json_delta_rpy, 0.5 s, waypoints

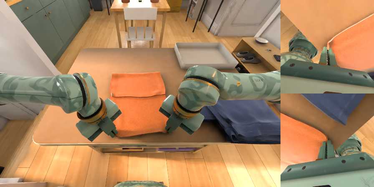R 357 -105 16, -8 12 -99, -66 -75 -4, 4. L 340 95 16, -9 -20 -98, 74 -67 7, 4. Base. Head 0 53. Camera 214 0 405, 61 0 -80, 0 -100 0

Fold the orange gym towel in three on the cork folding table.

{"right": {"position": {"x": 3.5, "y": 1.4, "z": 2.7}, "rotation": {"roll": 0.9, "pitch": 1.0, "yaw": -1.0}, "grip": 0.06}, "left": {"position": {"x": 3.1, "y": -1.2, "z": 2.6}, "rotation": {"roll": 0.3, "pitch": 0.3, "yaw": 0.0}, "grip": 0.06}, "base": {"forward": -0.1, "left": 0.1, "turn_left": 0.0}, "head": {"pan": 0.0, "tilt": -0.1}}
